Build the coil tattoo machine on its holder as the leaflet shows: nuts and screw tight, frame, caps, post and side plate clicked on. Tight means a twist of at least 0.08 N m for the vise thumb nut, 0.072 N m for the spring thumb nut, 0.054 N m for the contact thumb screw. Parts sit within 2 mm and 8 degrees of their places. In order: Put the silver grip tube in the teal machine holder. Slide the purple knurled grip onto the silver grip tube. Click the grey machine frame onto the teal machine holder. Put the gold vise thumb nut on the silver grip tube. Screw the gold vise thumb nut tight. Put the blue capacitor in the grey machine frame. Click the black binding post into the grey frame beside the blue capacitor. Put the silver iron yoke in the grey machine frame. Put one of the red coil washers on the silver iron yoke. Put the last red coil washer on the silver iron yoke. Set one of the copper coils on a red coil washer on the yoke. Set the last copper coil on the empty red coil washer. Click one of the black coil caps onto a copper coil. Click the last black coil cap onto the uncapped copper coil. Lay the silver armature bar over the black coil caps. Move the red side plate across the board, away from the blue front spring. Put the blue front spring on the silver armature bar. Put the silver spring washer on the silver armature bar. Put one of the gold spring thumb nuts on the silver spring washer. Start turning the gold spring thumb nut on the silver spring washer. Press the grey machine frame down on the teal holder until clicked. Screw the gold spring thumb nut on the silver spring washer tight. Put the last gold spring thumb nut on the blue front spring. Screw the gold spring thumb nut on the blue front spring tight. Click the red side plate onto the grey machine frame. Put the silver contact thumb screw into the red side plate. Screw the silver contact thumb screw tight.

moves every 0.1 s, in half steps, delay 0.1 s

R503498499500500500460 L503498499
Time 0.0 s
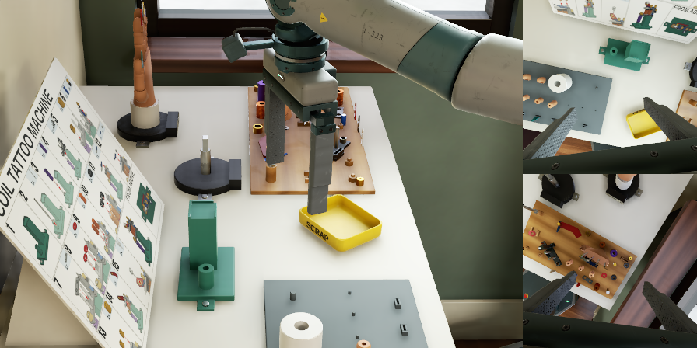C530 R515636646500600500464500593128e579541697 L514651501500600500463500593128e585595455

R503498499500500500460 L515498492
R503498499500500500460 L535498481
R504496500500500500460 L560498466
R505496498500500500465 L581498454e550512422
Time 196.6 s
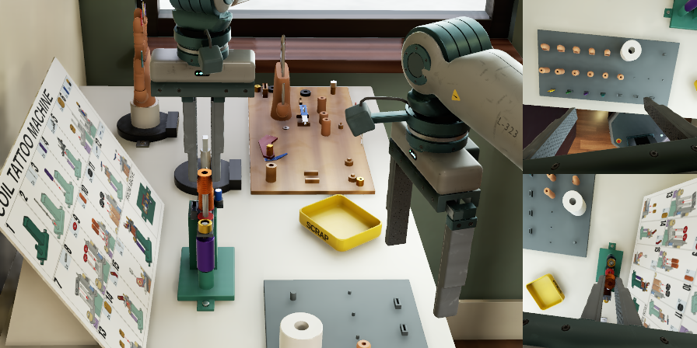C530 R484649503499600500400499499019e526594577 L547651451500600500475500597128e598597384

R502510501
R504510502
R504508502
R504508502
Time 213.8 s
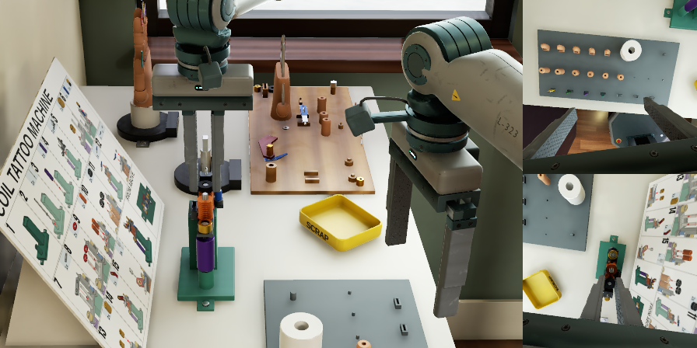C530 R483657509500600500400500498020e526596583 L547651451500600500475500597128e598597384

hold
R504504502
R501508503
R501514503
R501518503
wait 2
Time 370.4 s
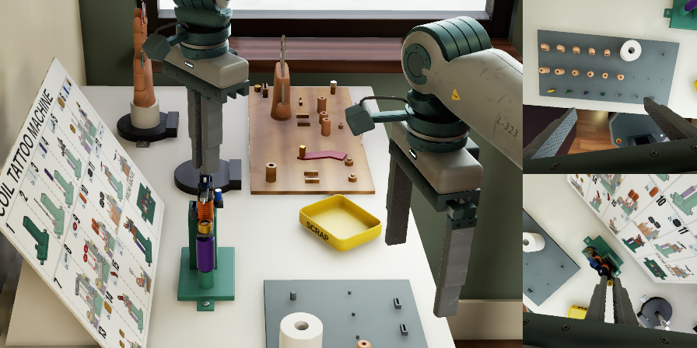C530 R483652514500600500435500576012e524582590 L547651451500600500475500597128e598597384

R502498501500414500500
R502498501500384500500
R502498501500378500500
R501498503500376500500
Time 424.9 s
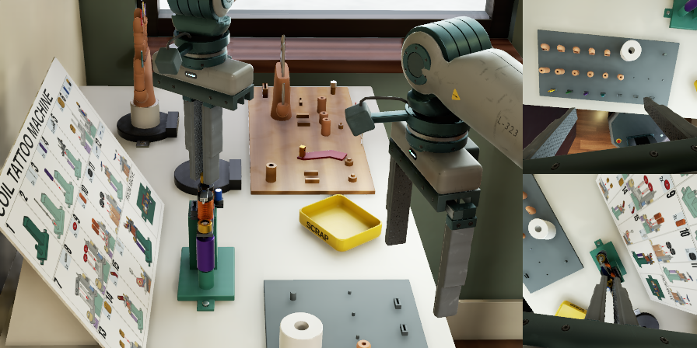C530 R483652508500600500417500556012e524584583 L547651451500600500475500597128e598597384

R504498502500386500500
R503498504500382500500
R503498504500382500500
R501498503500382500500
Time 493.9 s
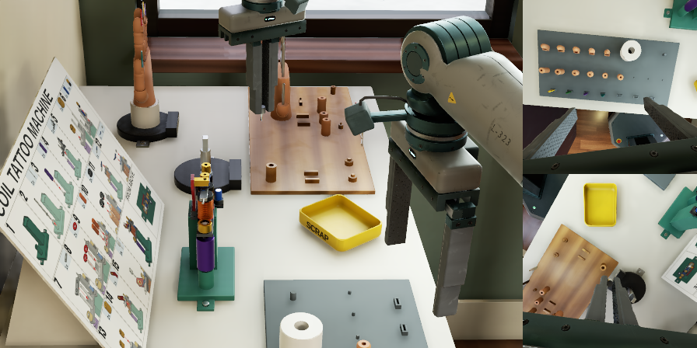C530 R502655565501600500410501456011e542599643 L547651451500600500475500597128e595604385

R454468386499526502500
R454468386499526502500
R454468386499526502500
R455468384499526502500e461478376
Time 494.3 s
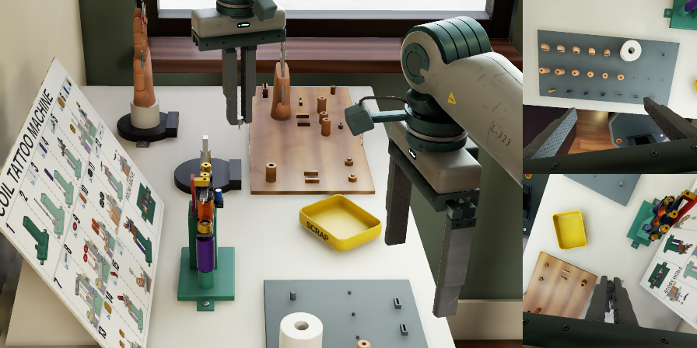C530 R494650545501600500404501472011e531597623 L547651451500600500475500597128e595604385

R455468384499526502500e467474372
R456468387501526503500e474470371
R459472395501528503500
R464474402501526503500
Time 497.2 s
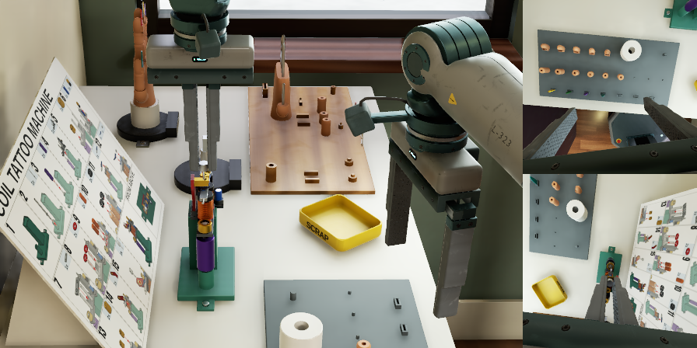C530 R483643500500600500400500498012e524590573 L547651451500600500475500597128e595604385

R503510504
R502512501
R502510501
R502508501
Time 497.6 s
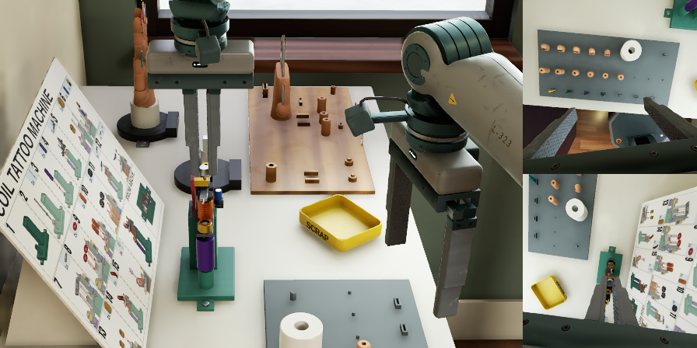C530 R484645500501600500400501498012e524592574 L547651451500600500475500597128e595604385

R502506501
R501498503500500500500
R502498501500500500500
hold
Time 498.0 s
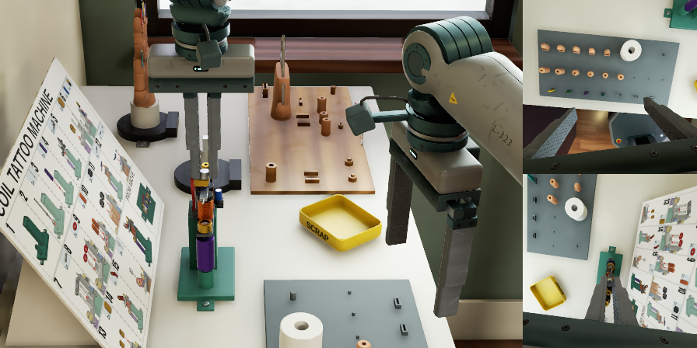C530 R484646500500600500400500498012e524592573 L547650451500600500475500597128e595604385

hold
hold
hold
R501498503497500501508
R501500503497506501500
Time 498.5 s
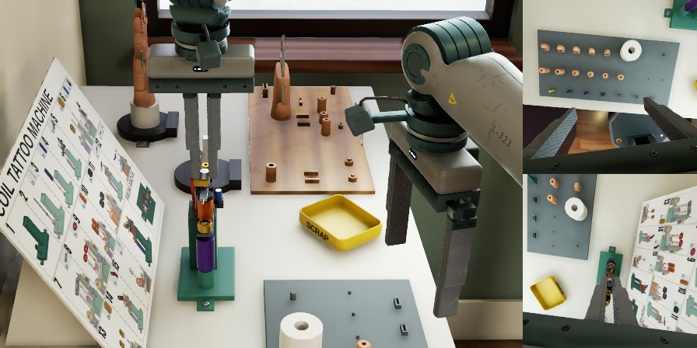C530 R484646500500600501400500498012e524592573 L547651451500600500475500597128e595604385

R503500504499538502500
R503500504500576500500
R501500503500602500500
R501500503500610500500
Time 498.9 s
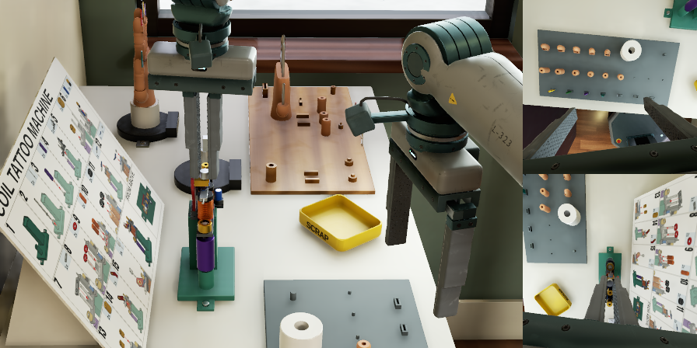C530 R484646500500600500402500519012e524593574 L547651451500600500475500597128e595604385

R501500503500612500500e502508492
R501500503500598500500
R501500503500528500500
R504500502500446500510
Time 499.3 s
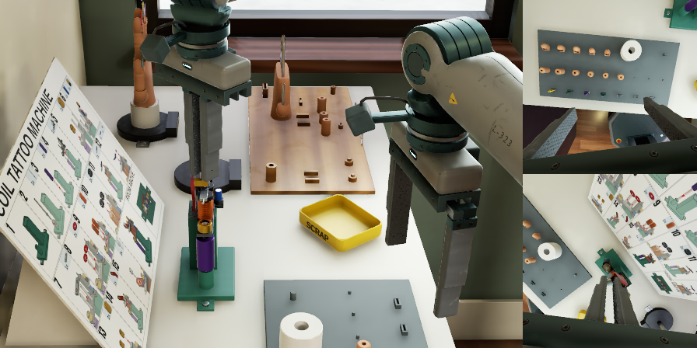C530 R484646500500600500435500576012e524594574 L547650451500600500475500597128e595604385

R504500502500390500504e500492496
R503498504500368500500
R501496503500364500500
R502496501500364500500
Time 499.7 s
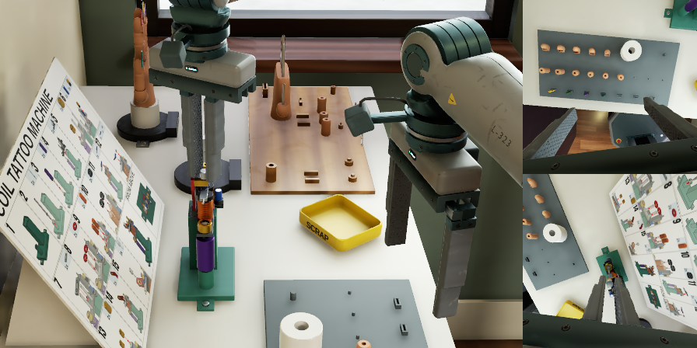C530 R484647500500600500407500537016e524594574 L547651451500600500475500597128e595604385

R502498501500364500500e501488498
R504498502500364500500
R503498504500366500500
R501496503498380499500
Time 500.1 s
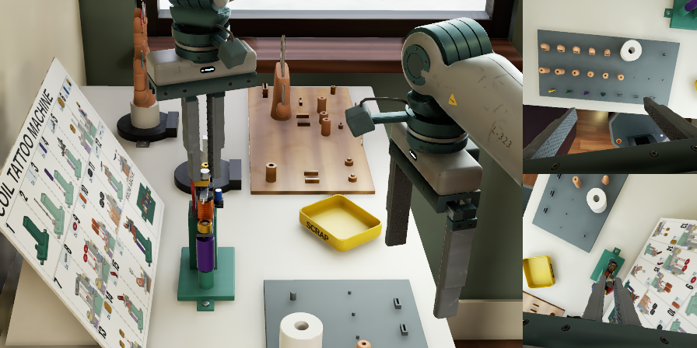C530 R484647500500600501410501455016e524592574 L547651451500600500475500597128e595604385

R501498503498454499500
R501498503499538502494
R503498504499598502500e500506496
R504500502500618500500
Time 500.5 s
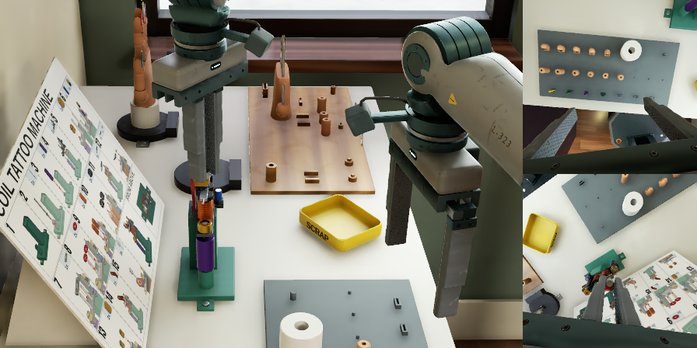C530 R484646500500600500432500426012e524592574 L547651451500600500475500597128e595604385

R502500501500624500500
R502500501500624500497e501502494
R502500501500624500500
R502498501500624500500
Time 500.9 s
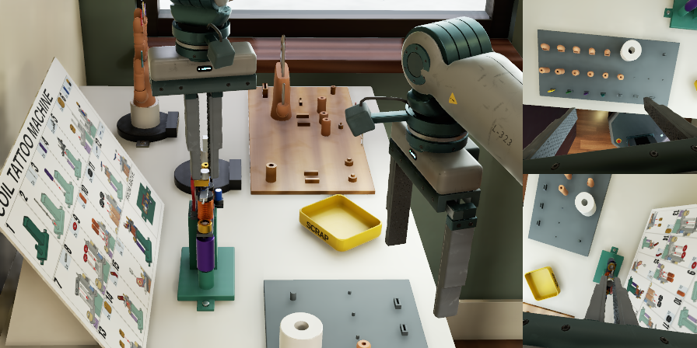C530 R484646500500600500400500492012e524593574 L547651451500600500475500597128e595604384

R501498503500624500500
R502498501500618500500
R502498501500582500500
R502498501500542500500
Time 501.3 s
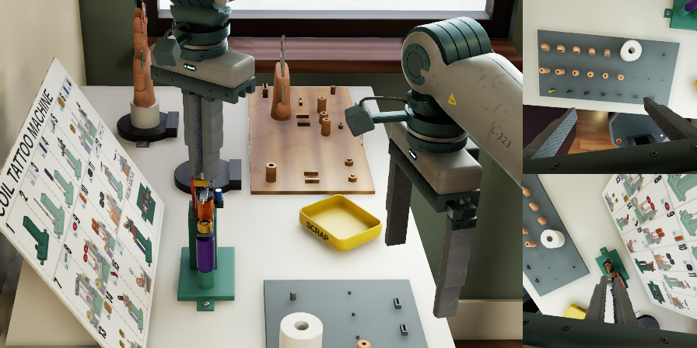C530 R484646500500600500422500562012e524594574 L547651451500600500475500597128e595604385

hold
hold
hold
R502498501499456502505
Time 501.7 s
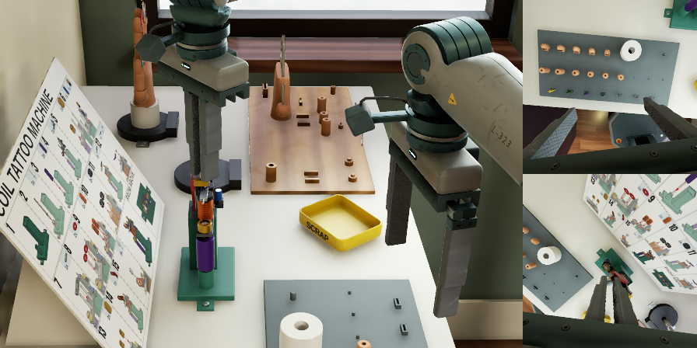C530 R484646500500600500435500576012e524594573 L547651451500600500475500597128e595604385

R501498503499414502500
R503498504500384500500e501492498
R503498504500378500500
R504498502500376500500
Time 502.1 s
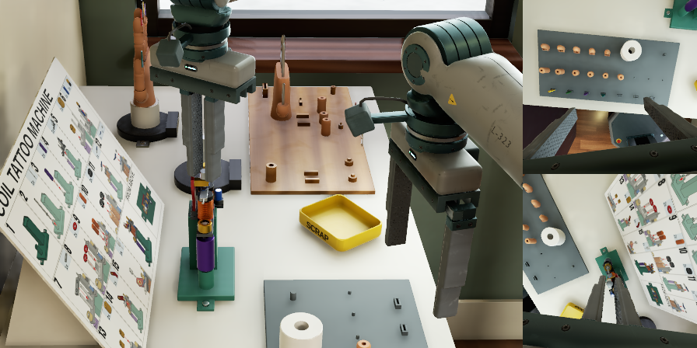C530 R484646500500600500410500543017e524594574 L547651451500600500475500597128e595604385

R504500502500376500500
R501498503500376500500
R501498503500376500500e500492496
R501498503500376500500
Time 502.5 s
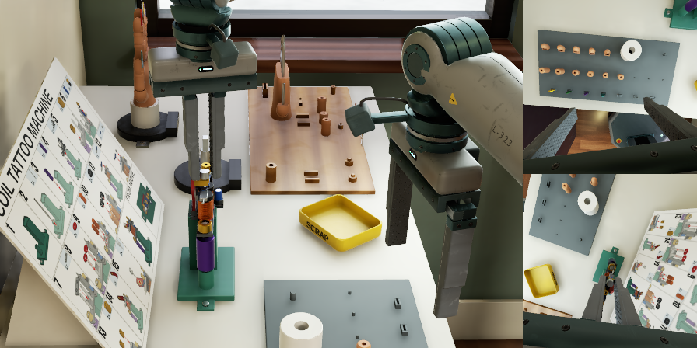C530 R484646500500600500405500469017e524593574 L547651451500600500475500597128e595604384

R501498503500390500500
R501498503500466500500
R504498502500550500493e501502494
R504498502500610500500
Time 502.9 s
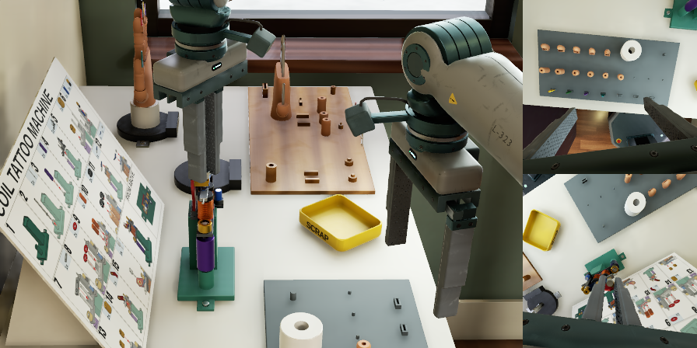C530 R484646500500600500440500420017e524592574 L547651451500600500475500597128e595604384

R502498501500630500500
R502498501500634500500e503506495
R502498501499636502497
R502498501499636502500
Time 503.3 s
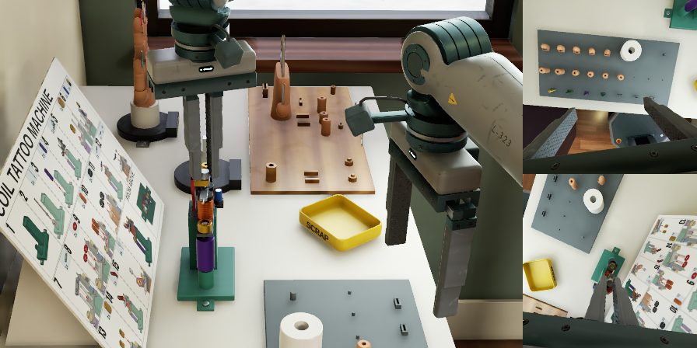C530 R484647500501600500402501480012e524593574 L547651451500600500475500597128e595604385

R502498501500636500500
R502498501500636500500e502508492
R502498501500620500500
R502498501499542502500
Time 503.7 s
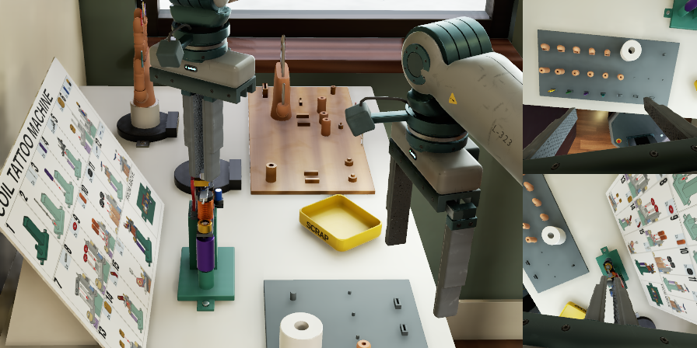C530 R484647500500600500420500560012e524594574 L547651451500600500475500597128e595604385

R502498501500454500504
R502498501498392499500
R501498503500370500500e500490496
R501498503499364502500
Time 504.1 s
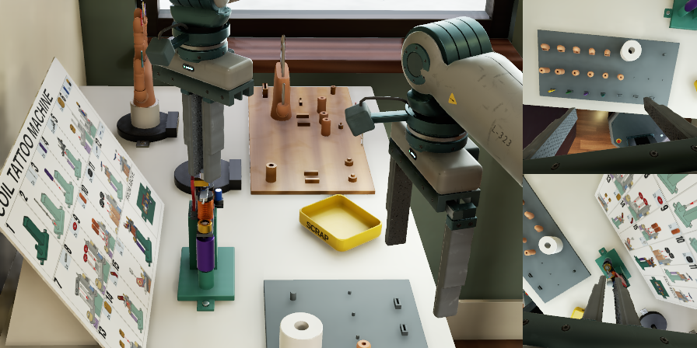C530 R484647500500600500417500556016e524594573 L547651451500600500475500597128e595604385

R503496504499364502500
R504498502500364500500
R503498504500364500500e499488497
R501498503500364500500
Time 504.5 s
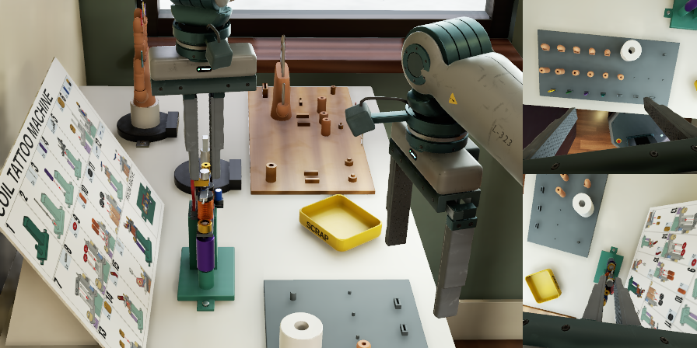C530 R484646500500600500403500475016e524593574 L547651451500600500475500597128e596604384

R501498503500380500500
R502496501500454500500
R504498502500538500494
R503498504500598500500
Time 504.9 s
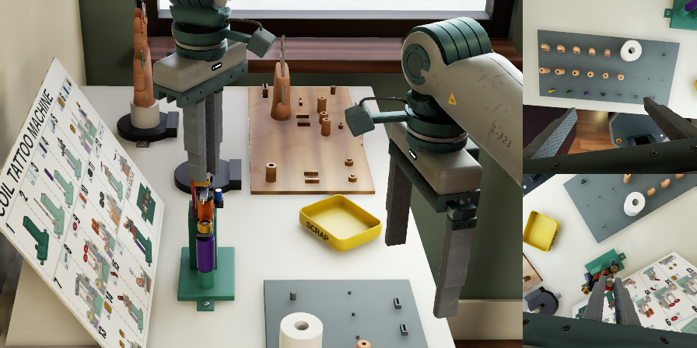C530 R484646500500600500440500420016e524591574 L547651451500600500475500597128e595604384

R503498504500618500500e502506496
R501498503500624500500
R501498503500624500500
R501498503500624500497
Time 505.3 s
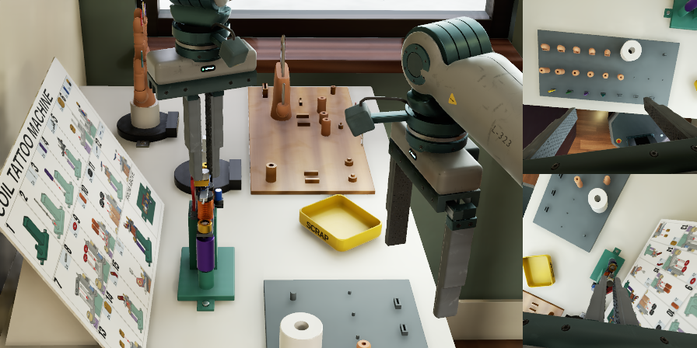C530 R484646500500600500404500473012e524592574 L547651451500600500475500597128e595604385

R501498503500624500500e501504494
R502498501500624500500
R501498503500618500500
R501498503500582500500
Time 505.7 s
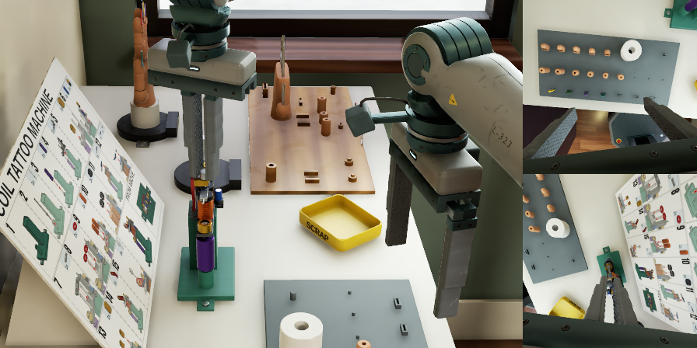C530 R484646500500600500412500547012e524593574 L547651451500600500475500597128e595604385

R503498504500542500500
hold
hold
hold
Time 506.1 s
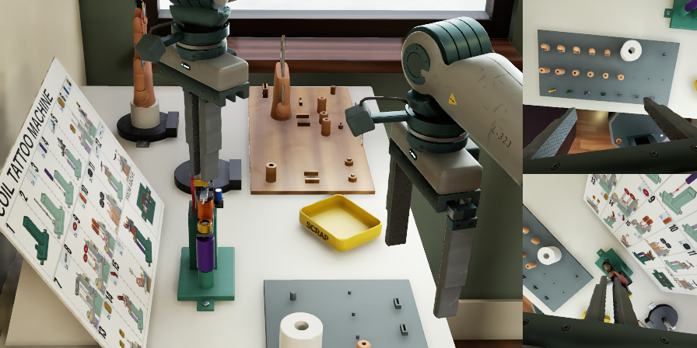C530 R484646500500600500435500576012e524594574 L547651451500600500475500597128e595604385

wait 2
R502498501500456500504
R502498501500414500500
R502498501500384500500e502490496
R504498502500378500500
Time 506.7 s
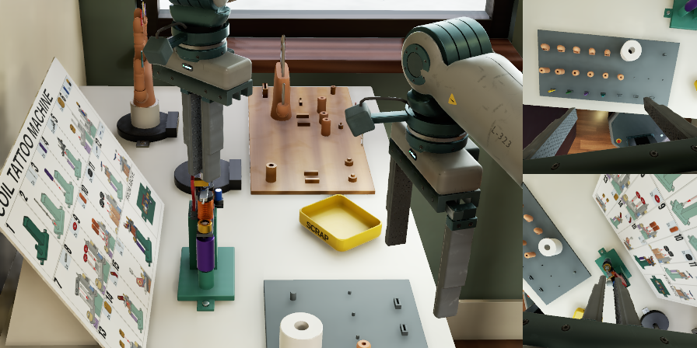C530 R484646500500600500419500559016e524594574 L547651451500600500475500597128e595604385

R503498504499376502500
R503500504500376500500
R501498503500376500500
R501498503500382500500
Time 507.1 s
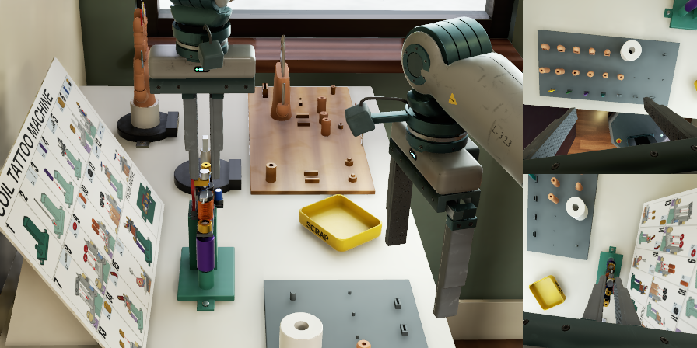C530 R484647500500600500401500487016e524593574 L547651451500600500475500597128e595604385

R502496501498404499500e501492498
R502496501498432499500
R501496503500450500500
R503498504499458502500
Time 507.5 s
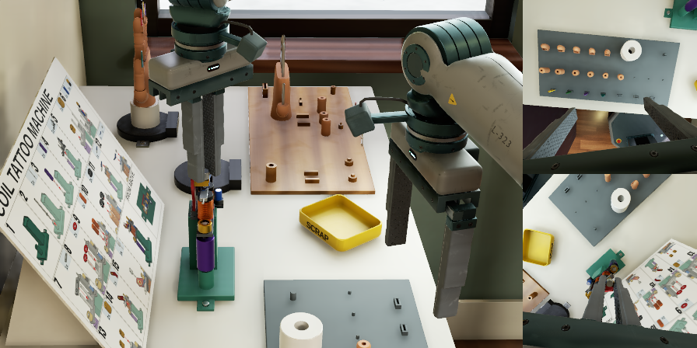C530 R484646500501600500427501432016e524591574 L547651451500600500475500597128e595604385

R503500504499458502500
R501498503500470500500
R501498503500520500500
R502498501500578500494
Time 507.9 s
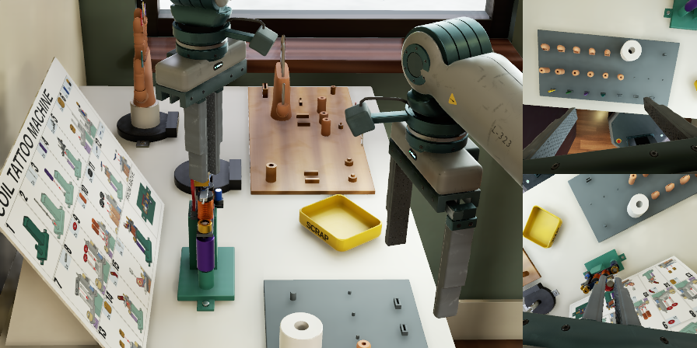C530 R484647500500600500446500416016e524591575 L547651451500600500475500597128e595604385

R504498502500618500500e502506496
R504498502500632500500
R502498501500634500500
R502498501500636500497
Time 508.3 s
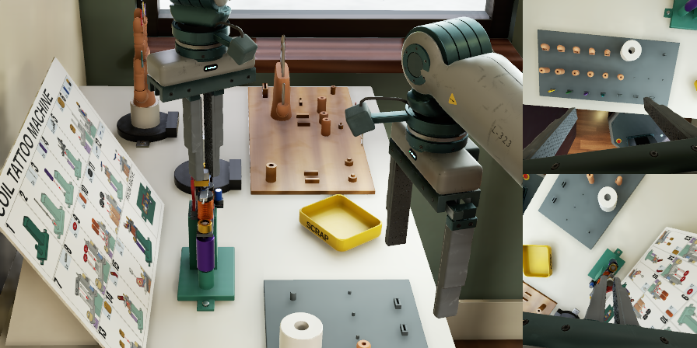C530 R484646500500600500408500460012e524592574 L547651451500600500475500597128e595604385

R502498501500636500500e502506492
R502498501500630500500
R502498501500604500500
R502498501500576500500
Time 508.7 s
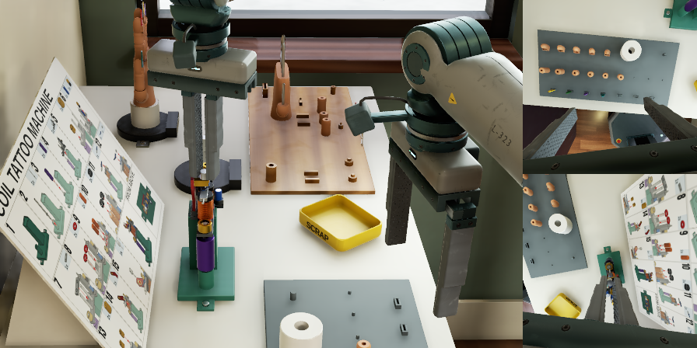C530 R484646500500600500409500541012e524593574 L547650451500600500475500597128e595604385

R502498501500554500500
R502498501499546502500
R502498501499544502500
R502498501500534500500
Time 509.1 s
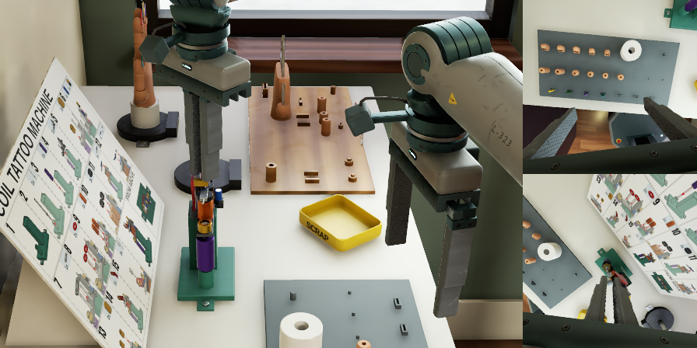C530 R484646500500600500433500574012e524594574 L547651451500600500475500597128e595604385

R502498501500484500500
R502498501500424500505e501492498
R502498501498382499500
R501498503498368499500
